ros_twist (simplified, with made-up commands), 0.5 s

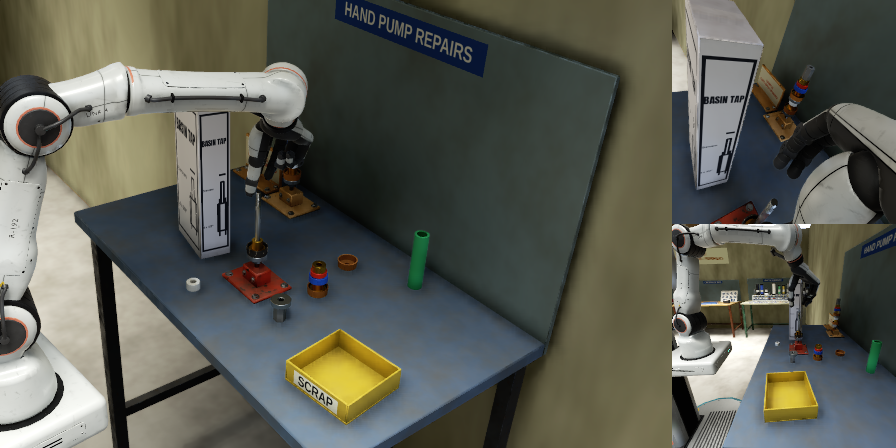R 621 6 267, -13 20 -97, 85 53 0, 65, tips 21 23 176, 34 110 178, 9 109 178, -14 57 94, -30 55 84. Camera -286 -1073 981, 63 59 -50, 71 -70 7

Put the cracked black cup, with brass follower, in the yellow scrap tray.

twist: {linear: {x: 0.002, y: -0.004, z: -0.216}, angular: {x: 0.00, y: 0.00, z: -0.14}}
gripper: {position: 0.065}
thumb: {thumb_x: 0.000, thumb_y: 0.000, thumb_z: 0.000}
index: {index_x: 0.000, index_y: 0.000, index_z: 0.000}
middle: {middle_x: 0.000, middle_y: 0.000, middle_z: 0.000}
ring: {ring_x: 0.000, ring_y: 0.000, ring_z: 0.000}
little: {little_x: 0.000, little_y: 0.000, little_z: 0.000}
